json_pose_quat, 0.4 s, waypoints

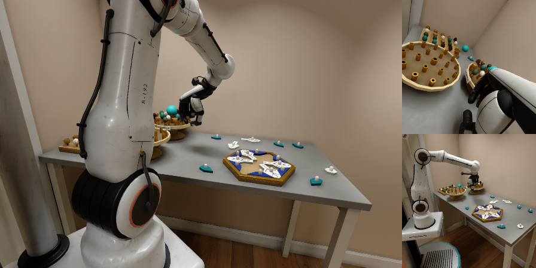R 505 301 130, -1 3 -100, 1 100 3, 7, tips 25 46 155, 25 87 157, 9 62 105, -14 58 93, -30 55 85. Base. Camera -46 -300 361, 68 66 -32, 70 -71 3
{"arm": {"position": [0.505, 0.301, 0.130], "rotation": [0.003, -0.007, -1.000, -0.016], "gripper": 0.007, "thumb": [0.025, 0.046, 0.155], "index": [0.025, 0.087, 0.157], "middle": [0.009, 0.062, 0.105], "ring": [-0.014, 0.058, 0.093], "little": [-0.030, 0.055, 0.085]}, "base": [0.000, 0.000, 0.000]}

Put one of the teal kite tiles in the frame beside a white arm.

{"arm": {"position": [0.470, 0.444, 0.166], "rotation": [-0.004, -0.072, -0.997, -0.023], "middle": [0.009, 0.061, 0.105]}}
